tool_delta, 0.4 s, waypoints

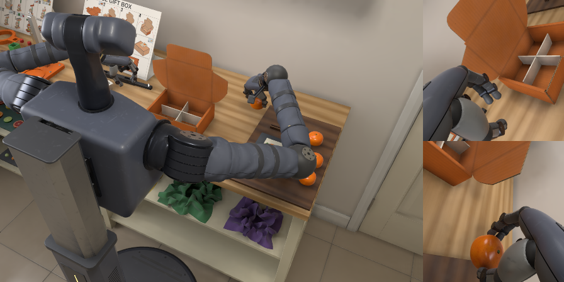R 188 880 1117, 26 93 24, -67 0 74, 48, tips 15 14 125, 24 77 126, 7 77 125, -10 42 56, -22 41 51. L -298 842 1171, 12 99 7, -87 14 -47, 31, tips 15 -24 124, 24 -70 125, 7 -70 125, -10 -40 66, -21 -39 60. Base. Camera 1815, 1 70 71, 100 -2 0

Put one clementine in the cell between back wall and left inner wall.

R616568442501499502485t501512499i500494499m500494498r500500500l501500500 L500500500500500500499t500500500i500500500m500500500r500500500l500500500 B500500500
